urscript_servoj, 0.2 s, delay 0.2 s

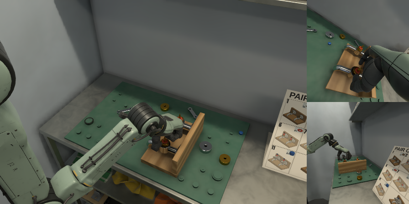R joints 17 -8 125 10 -82 -15, 492 -69 102, 0 0 -100, 100 0 0, 25, tips 22 25 129, 22 87 131, 8 53 89, -13 48 79. Torso joints 755. Base. Camera 7 -443 841, 56 49 -66, 64 -77 -3
servoj([0.2968, -0.1364, 2.1784, 0.1806, -1.4235, -0.2672])
rq_move(200)
set_thumb([0.022, 0.025, 0.129])
set_index([0.022, 0.087, 0.131])
set_middle([0.008, 0.053, 0.089])
set_ring([-0.013, 0.048, 0.079])
set_torso([0.755])
set_base([0.000, 0.000, 0.0000])

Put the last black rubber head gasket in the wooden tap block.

servoj([0.2846, -0.1312, 2.2001, 0.1729, -1.4488, -0.2514])
set_middle([0.008, 0.053, 0.090])
set_base([0.000, 0.000, 0.0001])
